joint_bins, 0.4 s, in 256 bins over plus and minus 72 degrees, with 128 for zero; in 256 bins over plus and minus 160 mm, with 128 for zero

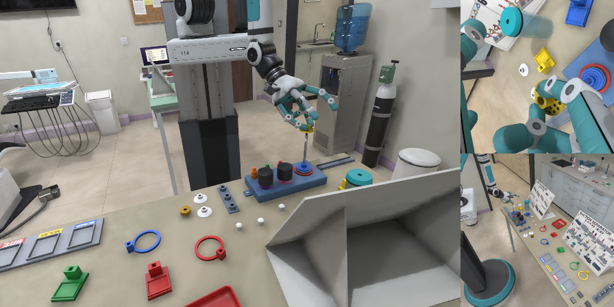R joints -37 38 139 3 -43 -144, 454 282 1052, 59 39 -71, -80 17 -57, 63, tips 0 -84 146, 13 -5 148, -13 -17 93, -9 11 148, -75 -24 147. Torso joints 914. Base. Camera 1064 8 1319, -87 7 -48, 12 99 -7

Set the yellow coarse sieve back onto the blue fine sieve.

128 131 127 128 126 128 78 128 128 128 128 128 128 128 128 128 128 128 128 128 128 128 128 128 128 128
